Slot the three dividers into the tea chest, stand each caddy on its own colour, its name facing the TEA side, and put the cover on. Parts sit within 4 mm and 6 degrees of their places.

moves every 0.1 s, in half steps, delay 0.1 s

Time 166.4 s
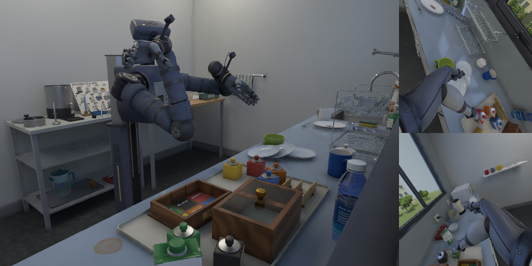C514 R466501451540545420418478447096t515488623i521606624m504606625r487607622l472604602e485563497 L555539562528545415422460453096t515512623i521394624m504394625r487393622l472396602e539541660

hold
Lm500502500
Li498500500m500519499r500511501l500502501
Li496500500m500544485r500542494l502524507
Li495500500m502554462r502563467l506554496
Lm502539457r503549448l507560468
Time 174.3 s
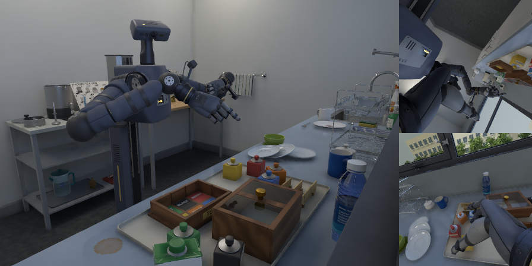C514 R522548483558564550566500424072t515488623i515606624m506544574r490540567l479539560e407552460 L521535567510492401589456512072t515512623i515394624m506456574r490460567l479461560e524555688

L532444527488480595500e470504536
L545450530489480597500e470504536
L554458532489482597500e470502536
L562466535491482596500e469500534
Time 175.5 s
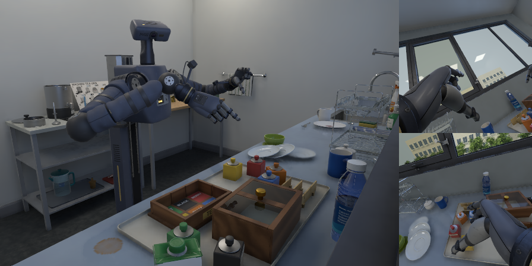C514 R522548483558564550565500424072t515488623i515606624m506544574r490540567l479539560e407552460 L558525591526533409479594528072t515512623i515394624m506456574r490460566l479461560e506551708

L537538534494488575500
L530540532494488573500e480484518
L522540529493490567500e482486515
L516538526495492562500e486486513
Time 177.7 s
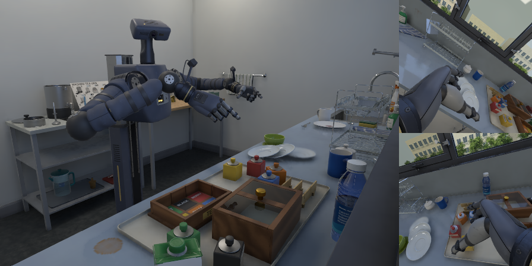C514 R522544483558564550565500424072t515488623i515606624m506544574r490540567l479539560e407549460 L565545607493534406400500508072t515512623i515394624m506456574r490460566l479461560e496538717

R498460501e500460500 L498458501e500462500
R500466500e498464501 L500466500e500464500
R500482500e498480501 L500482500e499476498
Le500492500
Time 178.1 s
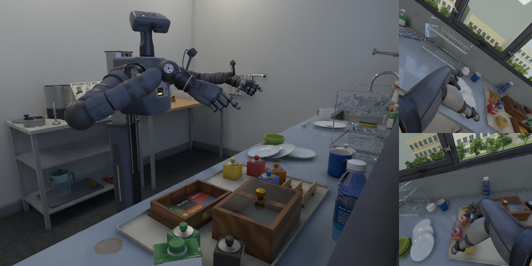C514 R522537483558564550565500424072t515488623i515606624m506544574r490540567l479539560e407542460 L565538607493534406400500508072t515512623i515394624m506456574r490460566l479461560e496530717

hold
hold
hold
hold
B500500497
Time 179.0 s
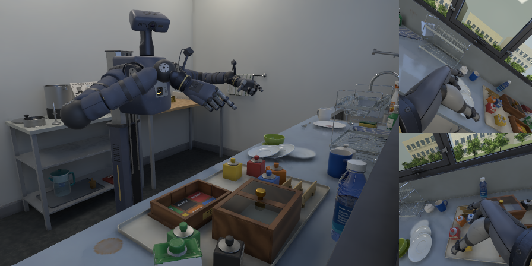C514 R518538480559564548563500422072t515488623i515606624m506544574r490540567l479539560e403542461 L565538602490534407401500511072t515512623i515394624m506456574r490460566l479461560e498530716

R499500498 B496500459
R499500498 L501500497 B495500453
B494500446
R497498499 L497498499 B494500440
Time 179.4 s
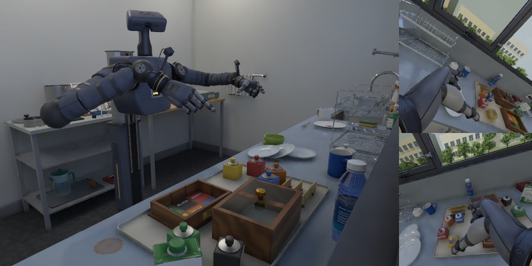C514 R499538469565564540552500415072t515488623i515606624m506544574r490540567l479539560e385542465 L563538584477534409403500524072t515512623i515394624m506456574r490460566l479461560e511531706

B494500435
R497500499 B493501430
B492501426
B492501423
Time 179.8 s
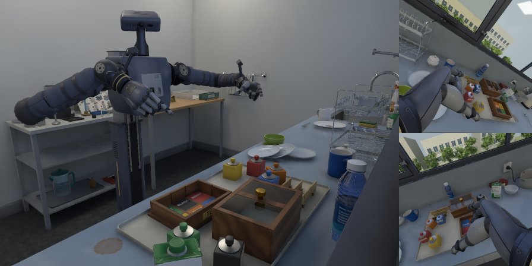C514 R469538457572564526533500406072t515488623i515606624m506544574r490540567l479539560e357542477 L554538557459534415410500543072t515512623i515394624m506456574r490460566l479461560e528531688

B492501421
L500500500 B492501419
B492501418
B492501418
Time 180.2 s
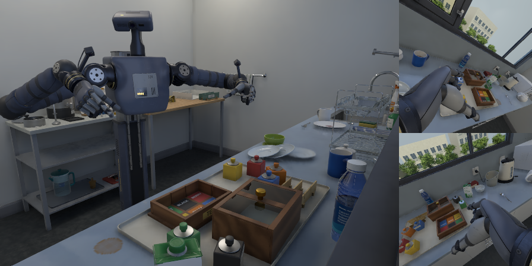C514 R430538452576564507510500400072t515488623i515606624m506544574r490540567l479539560e327542498 L537538528440534428423500564072t515512623i515394624m506456574r490460566l479461560e544531662

B491501419
B492501421
B492501423
B493501426
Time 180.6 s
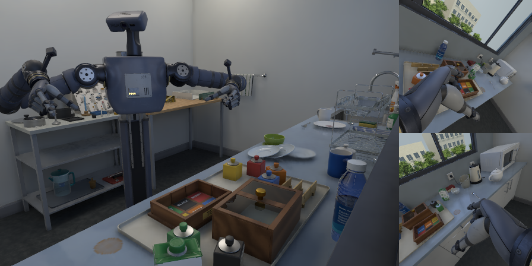C514 R391537457576564488485500401072t515488623i515606624m506544574r490540567l479539560e302542527 L514538504424534445441500581072t515512623i515394624m506456574r490460566l479461560e553531632

B493501430
B493501435
B494501441
B495501447
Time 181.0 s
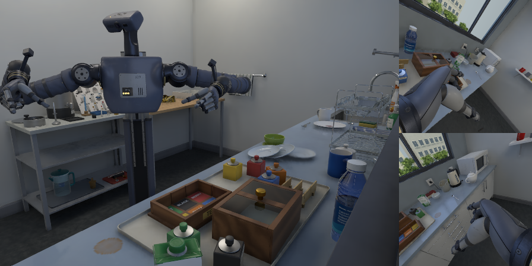C514 R360538468572564473464500407072t515488623i515606624m506544574r490540567l479539560e287542557 L489538489414534462460500591072t515512623i515394624m506456574r490460566l479461560e555531605

R502500499 B495500453
B496500459
L503500501 B497500466
R502498499 B498500474
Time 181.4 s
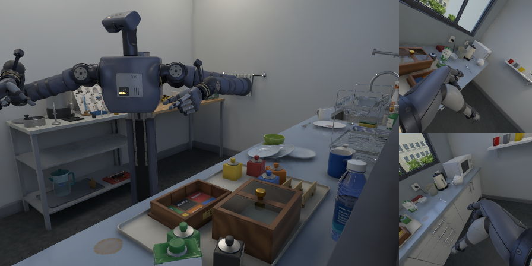C514 R341538479567564463452500412072t515488623i515606624m506544574r490540567l479539560e281542578 L472538482410534474473500596072t515512623i515394624m506456574r490460566l479461560e552531586

B498500482
R502500499 B499500490
R504500498 L503500501 B502500499
B509500511
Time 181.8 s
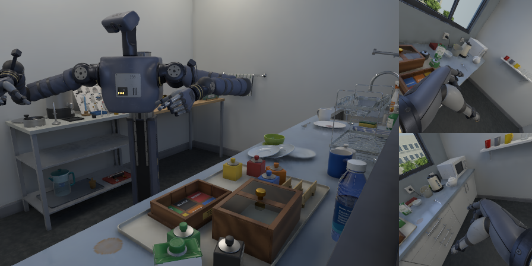C514 R335537483565564460448500415072t515488623i515606624m506544574r490540567l479539560e279542587 L466538480408534478477500597072t515512623i515394624m506456574r490460566l479461560e551531579

R501502497 B520501525
R502504495 L504502494 B531501537
R505504491 B541502547
L502504495 B549503556
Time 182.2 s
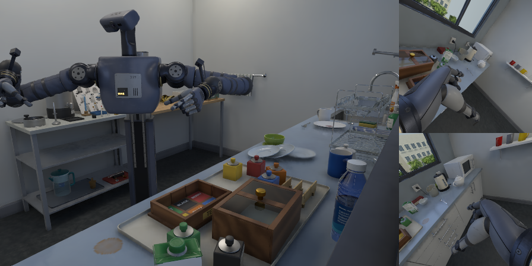C514 R347537467569564466456500410072t515488623i515606624m506544574r490540567l479539560e281542569 L478537475411534470468500595072t515512623i515394624m506456574r490460566l479461560e553530581

L502502499500498500500 B555503565
R504500498 B558504568
B560504573
B561504573
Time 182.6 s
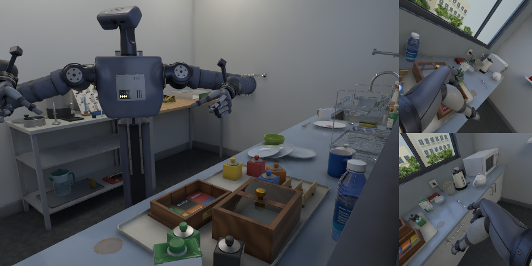C514 R380538431574564481475500403072t515488623i515606624m506544574r490540567l479539560e294542520 L507538466419534452449500586072t515512623i515394624m506456574r490460566l479461560e558530586

B559504569
B554504565
B547503557
B540502547
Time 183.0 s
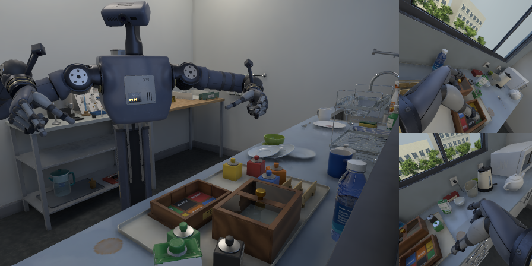C514 R422538403576564497496500400072t515488623i515606624m506544574r490540567l479539560e318542470 L537538464431534436432500573072t515512623i515394624m506456574r490460566l479461560e562530592

B530502536
B520501524
R495498504 B509501510
R491496504 L495496502500502500500
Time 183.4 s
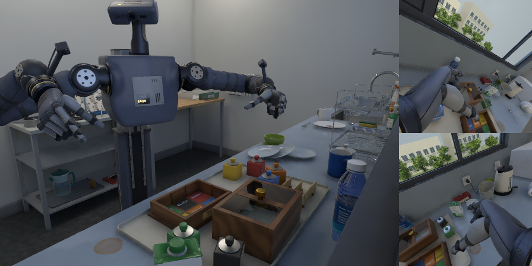C514 R442538392576565505506500400072t515488623i515606624m506544574r490540567l479539560e336542446 L552538464438534430425500566072t515512623i515394624m506456574r490460566l479461560e564530595

hold
hold
hold
R504502498
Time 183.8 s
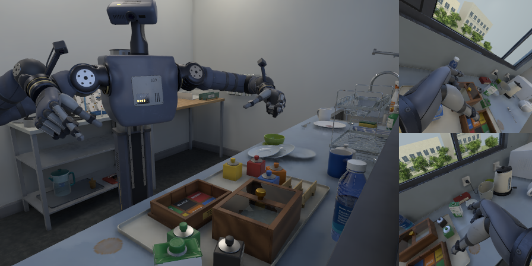C514 R441537393576564504505500400072t515488623i515606624m506544574r490540567l479539560e336542446 L551538464437534430426500567072t515512623i515394624m506456574r490460566l479461560e564530594

hold
hold
hold
hold
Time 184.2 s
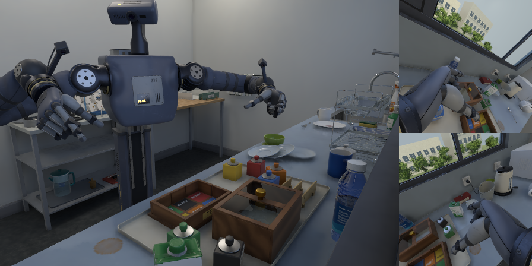C514 R441537393576564504506500400072t515488623i515606624m506544574r490540567l479539560e336542446 L551538465437534430426500567072t515512623i515394624m506456574r490460566l479461560e564530595

R481504493501492497500t500502501i500498501 L516510491503500497500t500498501i500502501 B500500500
R456510485500482496500t500510502i500490502 L530524484507500492500t500490502i500510502
R434524475501472493500t500512501i500488501 L545538473515498489500t500488501i500512501
R425534470502464490500t500513501i500490500 L560550464520496482500t500487501i500510500
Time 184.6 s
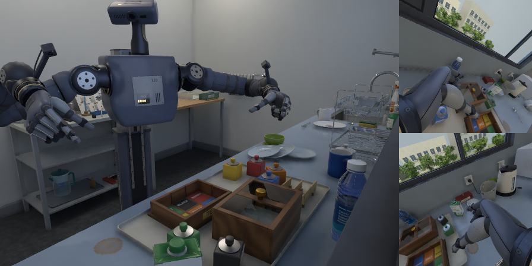C514 R435539391577563512515500401063t515493624i515597626m506544574r490540567l479539560e334544449 L556541463439539432426500567063t515507624i515403626m506456574r490460566l479461560e564534592

R441542476502466490500t500508500i500494499 L570558460525496478500t500492500i500506499
R467542486501476493500i500491499 L570564460529496476500i500509499
R487526495498486496500t500503498i500489500 L566570461531496473500t500497498i500511500
Rt500509500i500489500 L563574465531496473500t500491500i500511500
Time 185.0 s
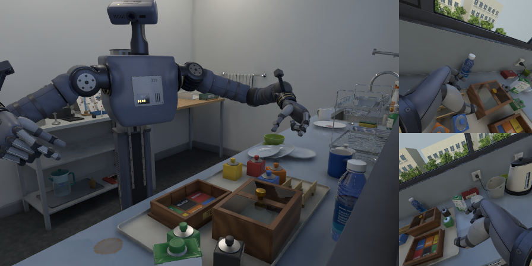C514 R424547387577557529535500406046t515504625i515585625m506544574r490540567l479539560e336555455 L571556454449562440424500565046t515496625i515415625m506456574r490460566l479461560e566544579

Rt500511500i500488500 L556578468531496473500t500489500i500512500
Rt500511500i500490500 L548584470530496473500t500489500i500512500
R500500500t500509500i500495500 L535584475525496478500t500491500i500512500
Rt500509500i500497500 L523580483520496482500t500491500i500505500
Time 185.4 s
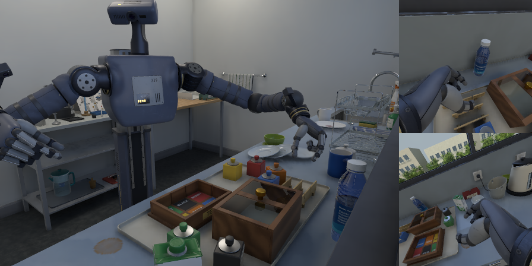C514 R424548387577557530537499407027t515516625i515572626m506544574r490540567l479539560e336556455 L583574448464582456423500563026t515484625i515430626m506456574r490460566l479461560e567549564

Rt501508499i501488498m500500499r500500499l500500499 L512562492515498489500t500490500i500505500
Rt500501500i499499500m501500500l500499500 L504542498508498494500t500499500
Rt500507499i500494499m500500499l500499500 L501522502t501491497i502514496m500500499r500500498l500500499
Rt499500500i499505500m500500501l500500501 Lt500496500i500501500m500500501r500500499l500501500
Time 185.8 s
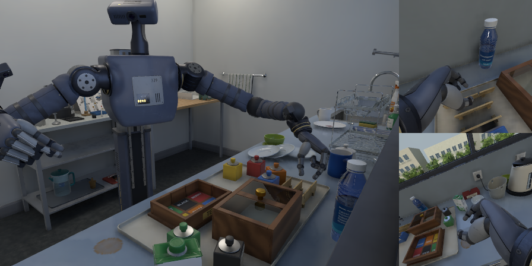C514 R424548387576557530537499407017t515523624i515566625m507544574r490540566l479539559e336556455 L585587446470588464422499562015t515476625i516436626m506456574r490460566l479461560e565552558

Ri500504500 Lt500492499i500505499m500500499l500500499
L500498500t501484496i502512495m500500497r500500498l500500498
Rt500499500 Lt500499500i500499500m500499500r500500501l500500501
Lt499505502i498491503m500500502r500500501l500500501
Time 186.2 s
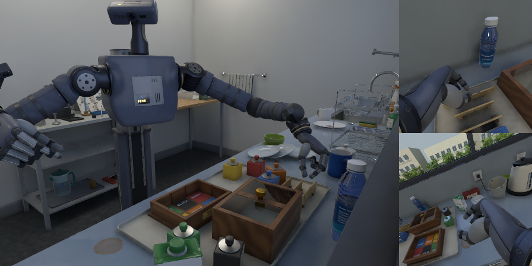C514 R424548388576557530537499407018t515524624i515570625m506544575r490540566l479539560e336556455 L586587446471588464422499562000t516462622i518449622m506456572r490460564l479461558e565553559

L499508498m500500502
L498524496i499495501
L498542495499502498500t500501500e496510495
L499554492
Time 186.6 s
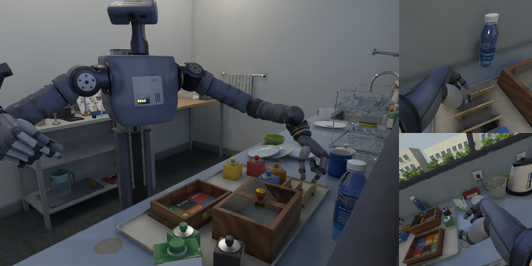C514 R424548388576557530537499407018t515524624i515570625m506544575r490540566l479539560e336556455 L586590446471588463422500562008t515470625i515437626m506456574r490460566l478461559e565554558

L498554495
L499544498
L500526500
L498512501
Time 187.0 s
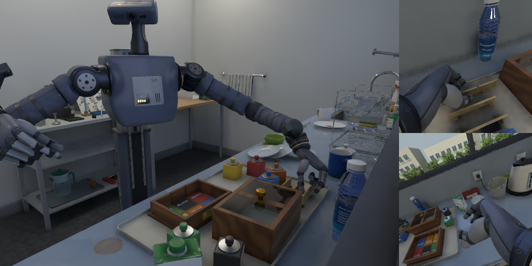C514 R424548387576557530537499407018t515524624i515570625m506544575r490540566l479539560e336556455 L585601445471588463422500563009t515470624i515437625m506456574r490460566l478461559e563557557

hold
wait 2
Lt500495500i500505500
hold
Lt500495500i500506500
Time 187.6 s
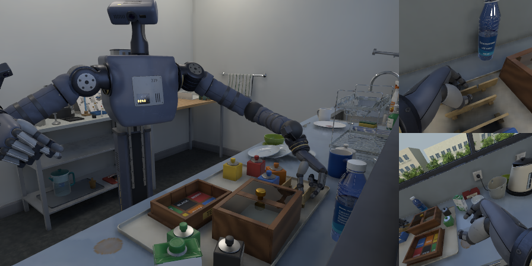C514 R424548387576557530537499407018t515524624i515570625m506544575r490540566l479539560e336556455 L585601445471588463422500563007t515469624i515438626m506456574r490460566l478461559e563558557

Lt500495500i501506500
Lt500495500i501506500
Lt500495500i501506500
Lt500498500i500503500
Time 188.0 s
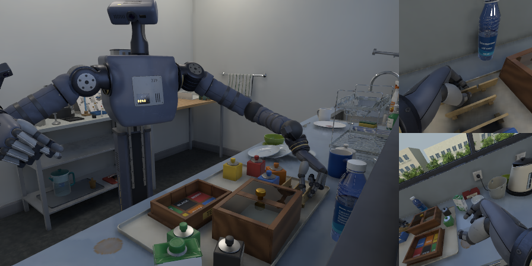C514 R424548387576557530537499407018t515524624i515570625m506544575r490540566l479539560e336556455 L585601445471588463422500563000t515462625i516445626m506456574r490460566l478461559e563558557

Lt501495498i501506498m500500499
Lt501491496i502509496m500500497r500500497l501500497
Lt501489496i502510496
L500492500i502511496m500500497r500500497
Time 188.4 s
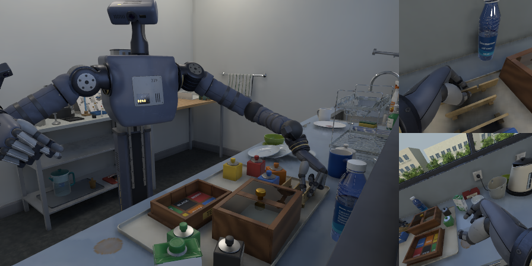C514 R424548387576557530537499407018t515524624i515570625m506544575r490540566l479539560e336556455 L585601445471588463422500563000t515462624i517447626m506456573r490460565l479461559e563558557

L500476500i501511496m500500497r500500497l501499498
L500452500m500500497l501499498
L500432500m500500497r500500497l500500498
L488418499m500500497r500500497l500500498
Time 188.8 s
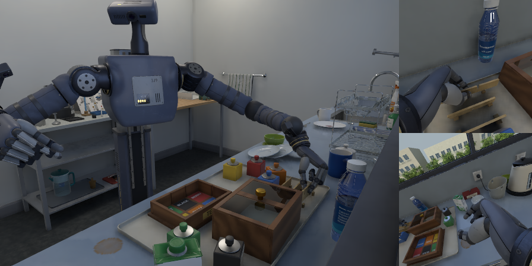C514 R424548387576557530537499407018t515524624i515570625m506544575r490540566l479539560e336556455 L585596445471588463422501563000t515461624i516447626m506456569r490460561l479460555e564556557

L465410496498500501500
L434424490m500500497r500499498l500499498e508480494
L406452488500498500500
L390476484
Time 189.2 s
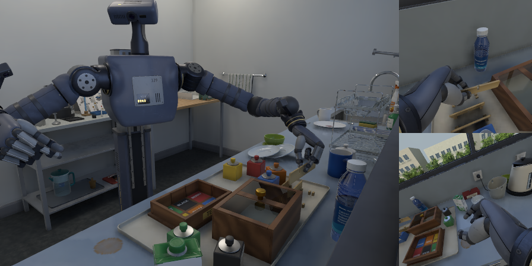C514 R424547388576557530537499407018t515524624i515570625m506544575r490540566l479539560e336556455 L578578444471588462422501562000t515461624i516447626m506456566r490460558l479460553e566551557

L383494480499498503500m500499498r500499499l500499499
L383500480499496503500
L382500483498496501500
L382500483498498501500r499499499e476526447
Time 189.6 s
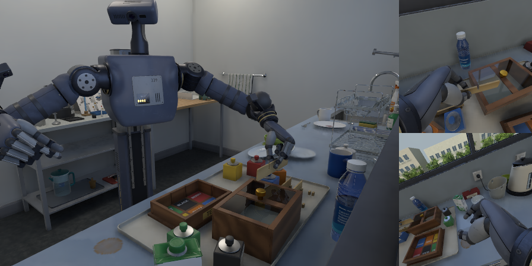C514 R424548387576557530537499407018t515524624i515570625m506544575r490540566l479539560e336556455 L553575440471588461420501560000t515461624i516447626m506455563r490459557l478459552e563556550

L382500483498498501500e473526440
L384500482498498501500e465526432
L384500482498498501500
L384502482499498503500
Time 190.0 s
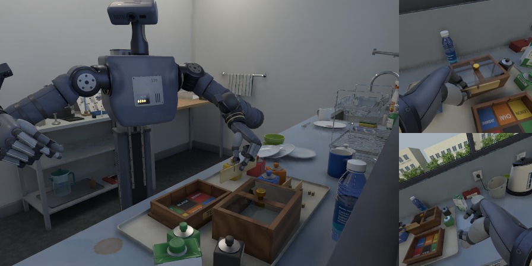C514 R424548387576557530537499407018t515524624i515570625m506544575r490540566l479539560e336556455 L524575435472587459419502558000t515461624i516447626m506455563r490458556l478458551e554564533

L384510482501498502500
L397526485500498500500e443526442
L418544489e451526465
L447550494498498501500e466526487
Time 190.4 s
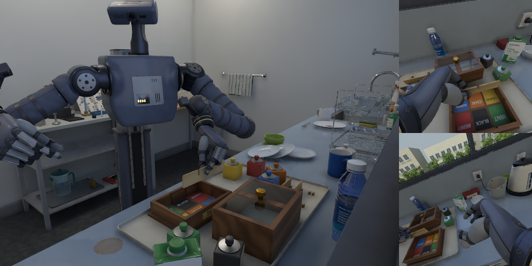C514 R424548387576557530537499407018t515524624i515570625m506544575r490540566l479539560e336556455 L502578432472586458418501557000t515461624i516447626m506455563r490458556l478458551e545568523

L477542497
L496528500
hold
hold
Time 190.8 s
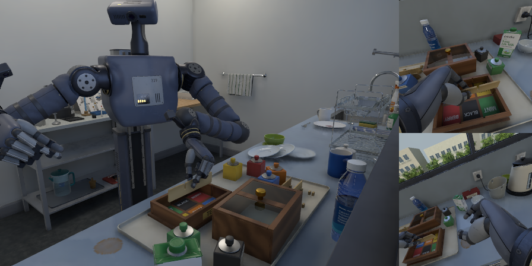C514 R424548387576557530537499407018t515524624i515570625m506544575r490540566l479539560e336556455 L495587431473586457417502556000t515461624i516447626m506455563r490458556l478458551e540573522

L500500500
hold
L500502500500502500500
L502504499500506500500
L502506499499506498500
